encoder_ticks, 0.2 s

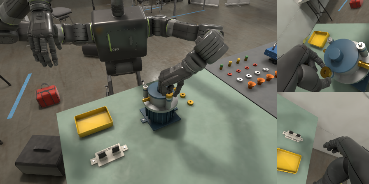R joints 136 58 -77 111 -86 101 -127, 435 -250 1129, 0 0 -100, 100 0 0, 96, tips 15 -12 123, 21 106 124, 4 106 125, -13 107 122, -28 104 102. L joints 108 28 -78 60 125 -96 -71, 561 126 980, 0 0 -100, 36 93 0, 14, tips 15 -27 125, 15 -67 126, 7 -43 74, -10 -40 66, -22 -39 59. Torso joints 176. Base. Camera 1037 -51 1417, -76 10 -65, 17 98 -5
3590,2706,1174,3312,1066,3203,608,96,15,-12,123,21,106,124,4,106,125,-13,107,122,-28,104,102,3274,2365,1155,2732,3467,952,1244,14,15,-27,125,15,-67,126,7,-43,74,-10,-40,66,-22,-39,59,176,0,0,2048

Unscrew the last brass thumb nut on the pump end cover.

3589,2707,1174,3313,1066,3202,609,96,15,-12,123,21,106,124,4,106,125,-13,107,122,-28,104,102,3278,2390,1145,2772,3465,996,1293,0,16,-34,123,16,-61,124,7,-43,72,-10,-40,64,-22,-39,58,176,0,0,2048
